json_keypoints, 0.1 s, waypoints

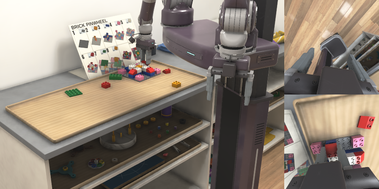R -16 -644 60, 0 0 -100, -37 93 0, 30. L 187 336 281, 1 1 -100, 71 -71 0, 94. Base. Camera 837 1161 742, -38 -83 -40, -91 42 -1
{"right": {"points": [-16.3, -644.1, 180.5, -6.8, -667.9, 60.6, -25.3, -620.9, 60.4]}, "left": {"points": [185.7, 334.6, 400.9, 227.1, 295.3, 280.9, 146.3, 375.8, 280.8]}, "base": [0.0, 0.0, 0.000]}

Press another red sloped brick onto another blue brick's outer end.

{"right": {"points": [-15.6, -643.0, 174.8, -11.7, -652.8, 54.8, -19.0, -634.2, 54.7]}, "left": {"points": [185.5, 334.9, 400.8, 226.6, 295.1, 280.9, 146.7, 376.3, 280.7]}, "base": [0.1, 0.1, 0.000]}
